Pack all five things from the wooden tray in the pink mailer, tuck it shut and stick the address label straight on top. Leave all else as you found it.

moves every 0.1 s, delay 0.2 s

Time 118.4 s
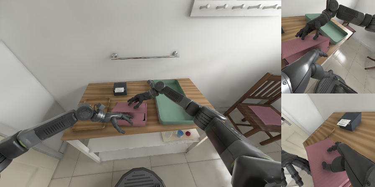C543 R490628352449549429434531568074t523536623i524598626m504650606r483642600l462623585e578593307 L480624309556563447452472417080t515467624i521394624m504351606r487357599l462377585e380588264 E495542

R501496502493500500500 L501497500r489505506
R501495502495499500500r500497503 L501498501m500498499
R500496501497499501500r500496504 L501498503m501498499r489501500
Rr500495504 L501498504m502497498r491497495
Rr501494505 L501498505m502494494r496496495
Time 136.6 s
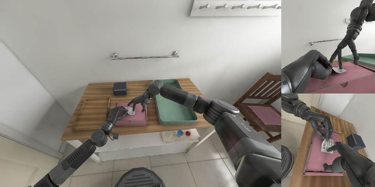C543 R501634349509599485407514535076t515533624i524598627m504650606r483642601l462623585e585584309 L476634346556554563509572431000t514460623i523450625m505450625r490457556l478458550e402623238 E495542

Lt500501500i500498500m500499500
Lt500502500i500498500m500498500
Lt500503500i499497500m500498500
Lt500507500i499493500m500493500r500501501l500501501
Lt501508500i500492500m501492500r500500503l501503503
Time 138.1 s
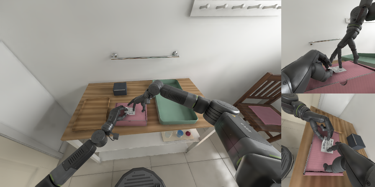C543 R501634349509599485407513535076t515533624i524598627m504650606r483642601l462623585e586584309 L476635346556554563509571431009t515466623i523442624m506442624r490459562l479461556e403623238 E495542

R493502499e493497504 Lt499502501m500499500r500500501l500500501
R490502498
R489502498 Lt499503501
R490502499
R491502499
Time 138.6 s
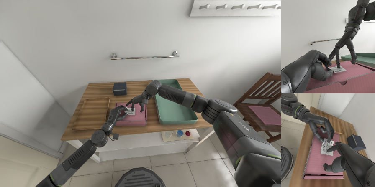C543 R499634349509599485407513535075t515533624i523596627m504650606r483642601l462623585e584583310 L475635346556554563509572431013t515466624i523439626m506439625r490460566l479461559e403624237 E495542

R494503499 Lt499504501
hold
hold
Lt499505501
hold
L500498499
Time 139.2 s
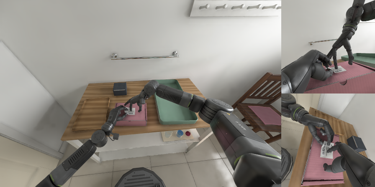C543 R495634349508599485408513536074t515533624i522594627m504650606r483642601l462623585e581584311 L475635346556554563509572431013t515466624i523439626m506439625r490460566l479461560e403624238 E495542

L499496497
L497497495t499505501
L496498492t500504500
L496498490e496499491
L496499490e496498490
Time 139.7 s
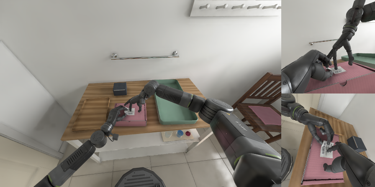C543 R495634349508599485407513535075t515533624i524596627m504650606r483642601l462623585e581584310 L475634345556554563509572431015t514469625i523439626m506439625r490460566l479461560e402623237 E495542

L496499490e497498489
L496498490t501502500e497498489
L497499493e497499493
Lt501498500e499500498
Lt500497500e500500500
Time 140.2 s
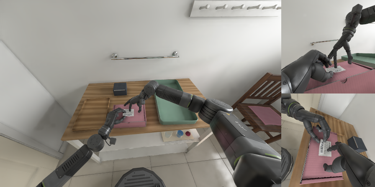C543 R495635349508599485407513535077t515533624i525599626m504650606r483642601l462623585e581584311 L473634340556554563509571431017t515471625i523439626m506439625r490460566l479461560e401622232 E495542

Le500500501
Le500500501
Le500500500
L500498500499500501500e498499501
L499496497498500502500e486490508
L497497494495500504500e474479514
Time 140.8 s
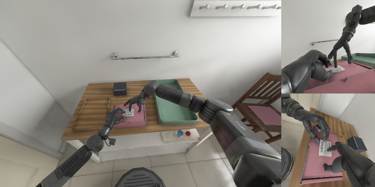C543 R495634349508599485407513535077t515533624i525599626m504650606r483642601l462623585e581584311 L473634340556554563509572431014t515468624i523439626m506439625r490460566l479461560e400622231 E495542

L495499492494500505500e473475515
L494501492494500506500e478479511
L496504494496500504500
R501502500 L499506497
R498502498499499498500 L501504499
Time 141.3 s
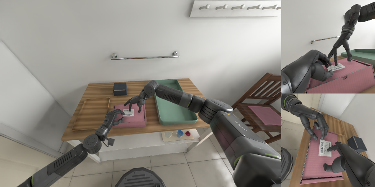C543 R495635349508599485407513535077t515533624i525599626m504650606r483642601l462623585e581584311 L471634337551563558504566425014t515468624i523439626m506439625r490460566l479461560e390614237 E495542

R495502496500497499500 Lt500501500
R491503494500496499500
R489503494499496499500 Lt500503501
R488503495
R487503496 Lt499504501
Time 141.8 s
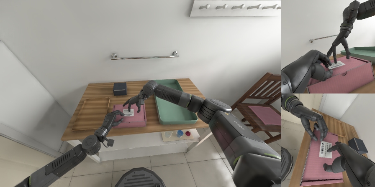C543 R492634348509599486406513532076t515533624i522597627m504650606r483642601l462623585e579584311 L470635336551564557503565424012t515465624i523439626m506439625r490460566l479461560e389613236 E495542

R486502497500499498500 Lt499505501
R486502498
R488502499 Lt499506501
R491502499
R499502499 L500501500t499506501
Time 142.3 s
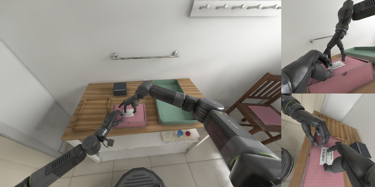C543 R485634347510599486405513530075t515533624i523596627m504650606r483642601l462623585e573584313 L470635336551564557503565424012t515465624i523439626m506439625r490460566l479461560e389613237 E495542

R508502499 Lt499507501
R515502500
R518502501 Lt498508502
R519501501 Lt497508502
R520501500
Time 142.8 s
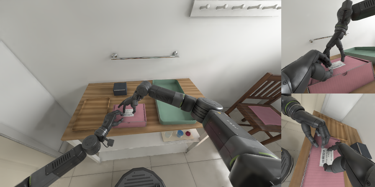C543 R486635346510599486405514529077t515533624i524601626m504650606r483642601l462623585e574584312 L470635336551564557503565424012t516466624i523439626m506439625r490460566l479461560e390613236 E495542

R519501500
R519501501 Lt497509502
R519501501e514496497
R519501500 Lt496509501
R518499500 Lt496510501
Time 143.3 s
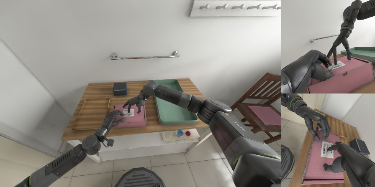C543 R495635347510599486405514529078t515533624i524601626m504650606r483642601l462623585e581585310 L470635336551564557503565424013t516466624i523439626m506439625r490460566l479461560e390613236 E495542

R516496500
R511491501
R506487500
R502490500 Lt496510502
hold
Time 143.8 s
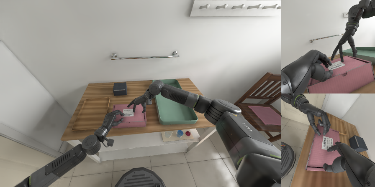C543 R502633347511598486406514529077t515533624i524599626m504650606r483642601l462623585e587583309 L470635336551564557503565424013t515467624i523439626m506439625r490460566l479461560e389613236 E495542

Lt496511502
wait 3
R501499500
hold
Lt497512502
R500500500
hold
Lt496512501
R503496500 L500498499t496518501i500495500m500495500
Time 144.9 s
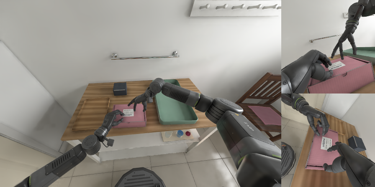C543 R503631348511598486406515530076t515533624i524598626m504650606r483642601l462623585e587582309 L470635336551564558503565424014t515467624i523439626m506439625r490460566l479461560e389613236 E495542

R506489500 L500492499t497526500i500489500m500489500
R513483498499502501500 L496484498t497532498i500484500m500484500
R523480493496504503500 L490479496499502500500t499534496i500483500m500483500
R536477488493507504500 L478476494500504500500t499526495i500487500m500487500
R546475484491509505500 L465476491500505500500t501513497
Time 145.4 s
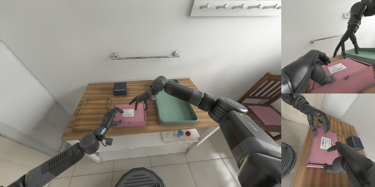C543 R507626347510598484406514531076t515533624i524598626m504650606r483642601l462623585e590580308 L469630335551564557503565424050t513491624i523425626m506426625r490460566l479461560e387610237 E495542

R549475482490510506500 L456477488500506500500t502491502
R548477482490510506500e541488470 L452477487501506500500t502485504
R540480485492508505500e533487474 L453479488501507500500t501485503
R527486490494506503500 L457481489500506500500t501490501
R516492494496504502500 L462484491500505500500
